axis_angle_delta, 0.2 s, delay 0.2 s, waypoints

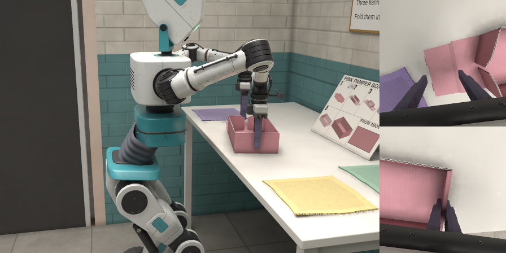R 403 -157 39, 0 -2 -100, -22 -97 2, 9. L 497 255 53, 0 -1 -100, -29 -96 1, 85. Base. Camera -202 -1582 536, 22 94 -27, 97 -22 1

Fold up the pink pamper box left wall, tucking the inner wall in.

right position: 0.0 -0.1 -0.4; rotation: -0.98 0.20 0.08 1.4; gripper: 0.7
left position: 0.1 0.1 -1.1; rotation: 0.00 0.00 1.00 4.0
base: 0.0 0.0 0.0
